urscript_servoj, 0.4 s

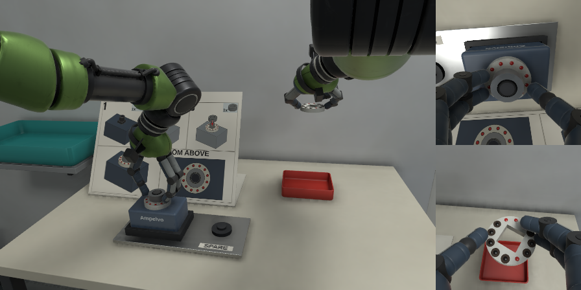R joints 9 23 64 54 -62 36, 766 -228 245, 80 1 -60, 11 -99 12, 44, tips 0 -32 145, 12 22 145, -12 37 147. L joints -24 18 59 -39 -89 -71, 536 96 98, 1 0 -100, 16 99 1, 42, tips 0 30 146, 12 -29 147, -12 -29 147. Torso joints 836. Base. Camera -17 -187 419, 91 23 -34, 23 -97 -5
servoj([0.1537, 0.3940, 1.1236, 0.9479, -1.0888, 0.6229]) # right
rq_move(166) # right
set_thumb([0.000, -0.032, 0.145]) # right
set_index([0.012, 0.022, 0.145]) # right
set_middle([-0.012, 0.037, 0.147]) # right
servoj([-0.4169, 0.3216, 1.0294, -0.6795, -1.5534, -1.2307]) # left
rq_move(169) # left
set_thumb([0.000, 0.030, 0.146]) # left
set_index([0.012, -0.029, 0.147]) # left
set_middle([-0.012, -0.029, 0.147]) # left
set_torso([0.836])
set_base([0.000, 0.000, 0.0000])

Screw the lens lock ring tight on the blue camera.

servoj([0.1540, 0.3924, 1.1269, 0.9479, -1.0899, 0.6234]) # right
rq_move(196) # right
set_thumb([0.000, -0.022, 0.144]) # right
set_index([0.012, 0.021, 0.145]) # right
set_middle([-0.012, 0.019, 0.143]) # right
servoj([-0.3290, 0.5383, 0.6826, -0.2725, -1.8679, -0.3983]) # left
rq_move(168) # left
set_index([0.012, -0.030, 0.147]) # left
